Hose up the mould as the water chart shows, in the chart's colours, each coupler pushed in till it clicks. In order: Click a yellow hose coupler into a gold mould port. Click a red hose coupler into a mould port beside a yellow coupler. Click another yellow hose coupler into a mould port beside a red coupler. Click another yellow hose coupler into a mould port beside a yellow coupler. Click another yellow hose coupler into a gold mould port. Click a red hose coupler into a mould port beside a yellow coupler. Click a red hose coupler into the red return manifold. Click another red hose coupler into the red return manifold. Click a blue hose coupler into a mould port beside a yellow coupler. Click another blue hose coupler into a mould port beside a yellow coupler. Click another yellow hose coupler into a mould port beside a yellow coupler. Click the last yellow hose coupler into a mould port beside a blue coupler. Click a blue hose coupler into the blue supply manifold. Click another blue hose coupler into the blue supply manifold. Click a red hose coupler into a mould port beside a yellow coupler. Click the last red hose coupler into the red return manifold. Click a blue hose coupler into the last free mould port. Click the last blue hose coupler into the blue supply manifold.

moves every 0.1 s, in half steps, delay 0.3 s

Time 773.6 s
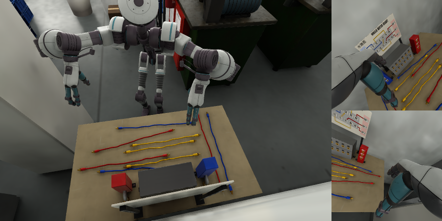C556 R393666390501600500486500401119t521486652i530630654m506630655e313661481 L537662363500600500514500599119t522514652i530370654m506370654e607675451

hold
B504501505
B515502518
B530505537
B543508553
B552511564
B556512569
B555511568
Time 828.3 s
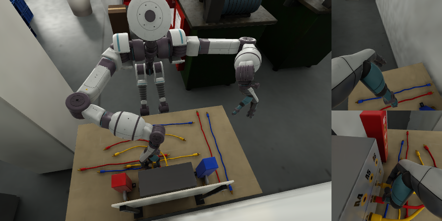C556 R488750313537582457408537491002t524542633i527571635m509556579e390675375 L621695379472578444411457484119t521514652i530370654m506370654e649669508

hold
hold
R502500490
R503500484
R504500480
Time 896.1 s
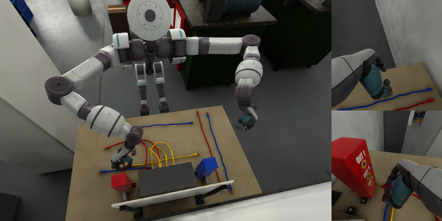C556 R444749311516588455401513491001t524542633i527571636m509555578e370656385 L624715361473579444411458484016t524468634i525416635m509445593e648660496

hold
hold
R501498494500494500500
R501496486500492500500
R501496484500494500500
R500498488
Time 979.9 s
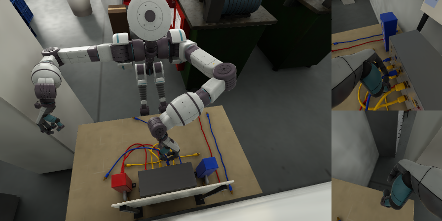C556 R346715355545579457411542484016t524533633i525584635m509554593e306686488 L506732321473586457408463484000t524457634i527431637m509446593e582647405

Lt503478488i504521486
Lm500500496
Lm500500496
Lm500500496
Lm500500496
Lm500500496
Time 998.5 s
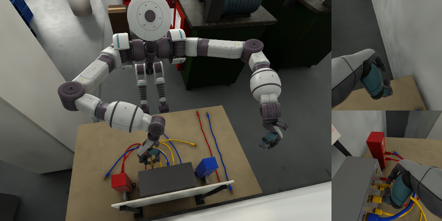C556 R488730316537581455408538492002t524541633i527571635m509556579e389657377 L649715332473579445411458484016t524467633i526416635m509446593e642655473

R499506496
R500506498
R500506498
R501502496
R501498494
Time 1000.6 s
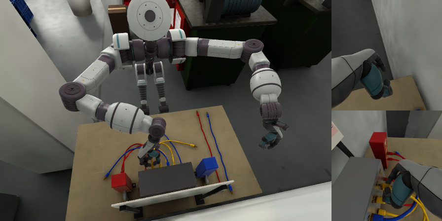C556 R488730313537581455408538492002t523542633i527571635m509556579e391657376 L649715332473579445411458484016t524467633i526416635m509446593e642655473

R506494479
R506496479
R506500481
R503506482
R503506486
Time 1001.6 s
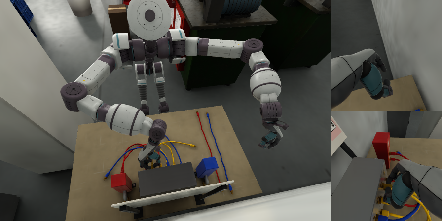C556 R489730309537581454408538492001t521542632i527572636m509556579e392658376 L649714333473579444411458484016t524467633i526416635m509446593e642655473

R500500498
R500500502
R499500504
R501500504
hold
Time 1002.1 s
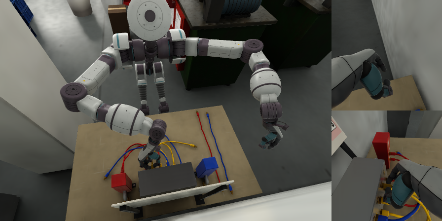C556 R489730309537581454408538492001t522542632i527572636m509556579e392658376 L649715333473579445411458484016t524467633i526416635m509446593e642655473

R499498504
Rt503519490i504481488
Rt502514493i503485492
Rt501505498i501495498
Rt500499500i499500500
Ri500501500
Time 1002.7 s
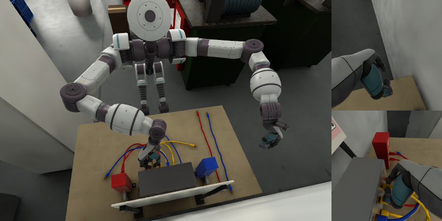C556 R489730310537581455408538492002t522542633i527572636m509556579e391658376 L649715332473579445411458484016t524467633i526416635m509446593e642655473

Rt500499500
Ri500501499
Rt500497499i499502499
Rt501493500i499508499m500499504
Rt501490501i498512499m500498508
Rt501494501i499508500m500498509
Rt501499500i500503500m500500509
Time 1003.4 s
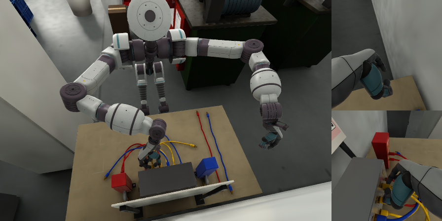C556 R489730310537581455408538492006t522539633i527574636m509556579e391658376 L649715332473579445411458484016t524467633i526416635m509446593e642655473

hold
Ri500499500m500500504
hold
hold
hold
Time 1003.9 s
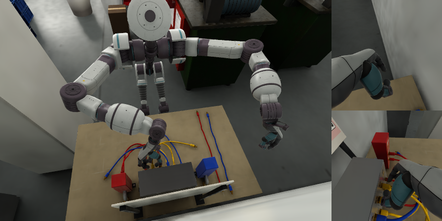C556 R489730310537581455408538492017t524532633i526584635m509554591e391658376 L649715332473579445411458484016t524467633i526416635m509446593e642655473

L498500500
R498496502 L485504503500496498500
R495490507 L468508508501490496500
R491478517 L442516515501482492500
R485466528e480478510 L417520521502476490500
R474456540e466470516 L391526526505468487500e482482458
R460452547500498500500e451470523 L375530527507464485500e470476433
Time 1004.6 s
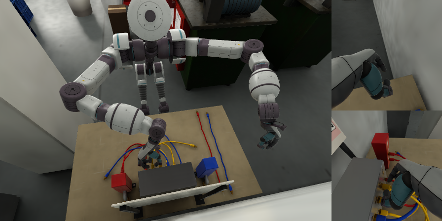C556 R488729311537581455408538492016t524532633i525584635m509554593e391657376 L647716333475579444411459481016t524467633i526416635m509446593e642655473

R437452541e431474532 L367532528507462485500e461478417
R414460533e415484541 L366536530509462485500e453484406
R393466514500498498500e399492552 L368536528511462486500e439482393
R380474502e388500562 L369534526511462486500
R369484493502496498500e387510570 L367534528512460488500
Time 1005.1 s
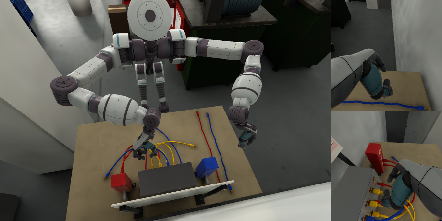C556 R480719320538581454408538491016t524532633i525584635m509554593e380651381 L621723340499582443416468456016t524467633i526416635m509446593e637651462

R367488493e390516575 L367534528512460488500
R367496493500498498500e398520578 L367536528514462488500e400496385
R369496491498498498500e403522583 L369534526514462490500e389488389
R367502493e411526585 L369534526516460493500e377482395
R367500495500498500500e418528586 L371534524516460493500e377490405
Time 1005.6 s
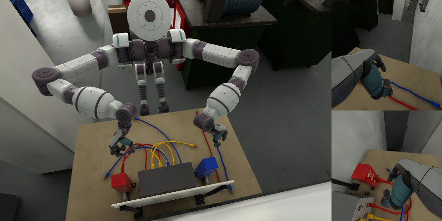C556 R453713322540580456409539489016t524532633i525584635m509554593e352652397 L592731347524585452431480430016t524467633i526416635m509446593e620649435

R367502493500498498500e424528587 L382540522513464494500e379496418
R367502493500496498500e433530587 L399546519513470496500e399514434
R369504493e439530586 L426548514511478498500
R373506494498498500500e448528582 L453548509506486499500
R385510494498498498500 L478542506504492501500
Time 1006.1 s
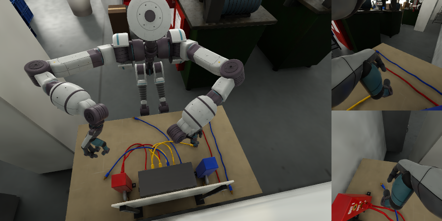C556 R416712320542580456410541487016t524532633i525584635m509554593e330658419 L557742356544586476460495409016t524467633i526416635m509446593e591646410

R401508495 L492528500
R427506496 L498514500
R454504497
R478502498
hold
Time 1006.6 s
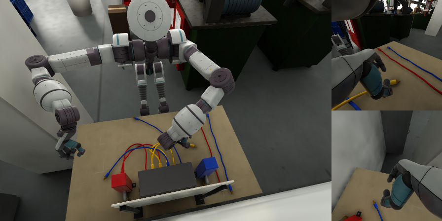C556 R385714318545578457411542484016t524532633i525584635m509554593e318665438 L546752358548586486471501404016t524467633i526416635m509446593e580654403

hold
hold
L507510497501502506500
L515520495502504511500
L526536491505504517500
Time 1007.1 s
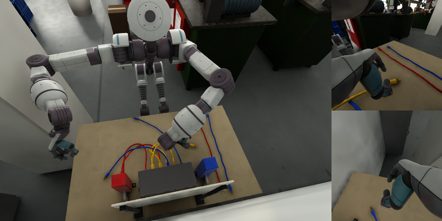C556 R378714317545578457411542484016t524532633i525584635m509554593e316667442 L546753358548587486471501404016t524467633i526416635m509446593e580654403

L531546488506506520500
L526550491507506518500
L515546495
L505534497501502504500
L498522500e496510497
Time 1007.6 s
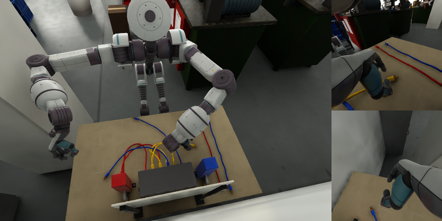C556 R378714317545578457411542484016t524532633i525584635m509554593e316667441 L550760357538592487468500405016t524467633i526416635m509446593e586658405

L500508500e494498497
hold
hold
hold
L502502502t499499501i500502500
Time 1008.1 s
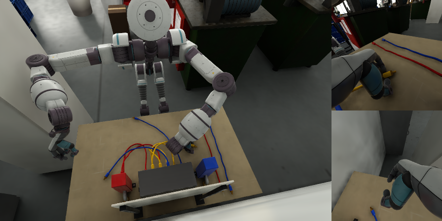C556 R378714317545578457411542484016t524532633i525584635m509554593e316666441 L551767356533594488466500406015t525467633i526416635m509446593e587662405

L504498503t499496501i500505500
L504498503
Lt499496500i500505500
Li501505500
Li501505500
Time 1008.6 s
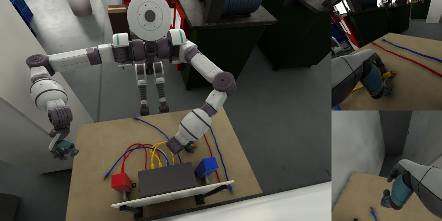C556 R378715317545578457411542484016t524532633i525584635m509554593e316667441 L551767356533594488466500406014t525466633i526418635m509446593e587662405

Lt500498500i501505500
Lt500497500i500505500
Lt500496500i500505500
Lt500497498i500503498
L500500500t501490495i502509494m500500497
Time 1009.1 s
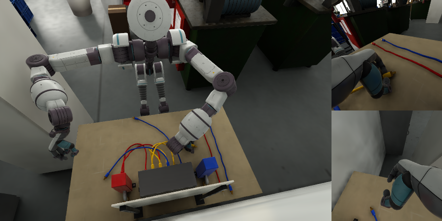C556 R378714317545578457411542484016t524532633i525584635m509554593e316667441 L552767356533594488466500406006t524462633i527426635m509446593e587662405

Lt502483491i503516490m500501496
L500492500t503482491i504517490m500500496
L500484500t503481491i504518490m500500496
L496468499498502500500t503481492m500500496
L490458498498506502500m500500496
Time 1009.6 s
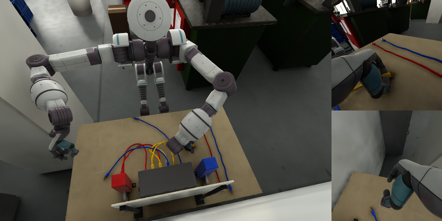C556 R379715317545578457411542484016t524532633i525584635m509554593e316667441 L552766357533594488466501406001t523459632i527429634m509446590e587662405

L477444494493516503500m500500496
L466436487491526506500
L448432484488538508500i504518489m500500496
L439430480486546512500
L431430479485550515500e497442514
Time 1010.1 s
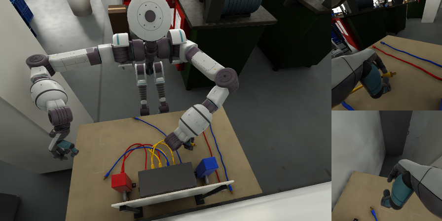C556 R379715317545578457411542484016t524532633i525584635m509554593e316667441 L548756355531593483459497409000t523458632i527429635m509446583e588656406

L431430477486550518500m500498498
L430432474488552518500
L432434473490552519500
L437440470492548519500
L445452467494542519500
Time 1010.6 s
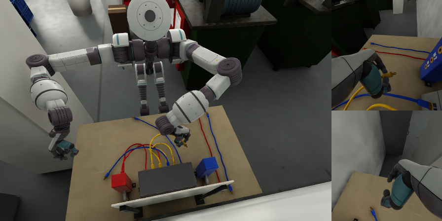C556 R378714317545578457411542484016t524532633i525584635m509554593e316667441 L533740350511593464430481431001t523458632i527429635m509445580e588642410

L461474460495532515500
L476496453498522512500e500506498
L494518448499512506500e492512490
L504526448
L508524457
